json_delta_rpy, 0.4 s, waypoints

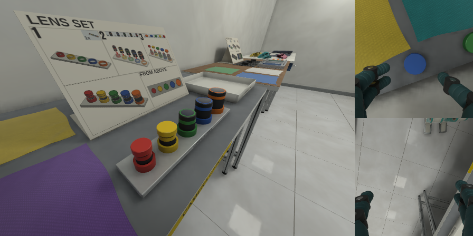R 412 -295 255, 1 0 -100, 0 100 0, 126, tips 0 -75 146, 12 74 147, -12 74 147. L 200 720 78, 0 -1 -100, -69 72 -1, 76, tips 0 47 146, 12 -46 146, -12 -45 147. Base. Head 20 32. Camera 189 31 209, 80 29 -53, 34 -94 0

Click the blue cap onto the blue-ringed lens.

{"right": {"position": {"x": 0.0, "y": 0.0, "z": -0.1}}, "left": {"position": {"x": 0.8, "y": 0.7, "z": -24.5}, "rotation": {"roll": 0.1, "pitch": -0.1, "yaw": -0.1}, "thumb": {"thumb_x": 0.0, "thumb_y": 0.3, "thumb_z": 0.0}, "index": {"index_x": 0.0, "index_y": -0.4, "index_z": -0.2}, "middle": {"middle_x": 0.0, "middle_y": -0.4, "middle_z": 0.0}}, "head": {"pan": -0.1, "tilt": 0.0}}
